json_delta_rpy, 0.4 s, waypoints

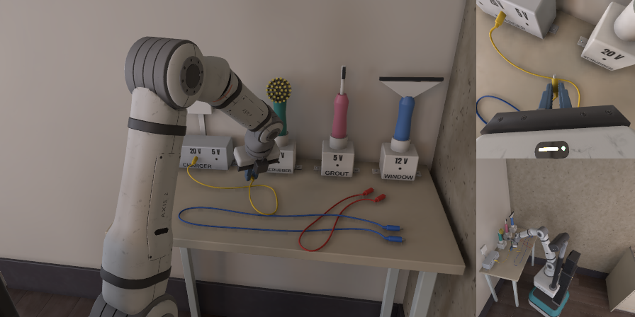R 589 111 56, 27 37 -89, 81 -59 0, 11. Base. Camera -194 -415 648, 70 51 -49, 56 -83 -6

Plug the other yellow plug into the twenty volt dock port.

{"arm": {"position": {"x": 45.7, "y": -38.2, "z": 6.0}, "rotation": {"roll": -0.4, "pitch": -0.1, "yaw": -20.5}, "grip": 0.00}, "base": {"forward": 0.1, "left": 0.0, "turn_left": 0.0}}
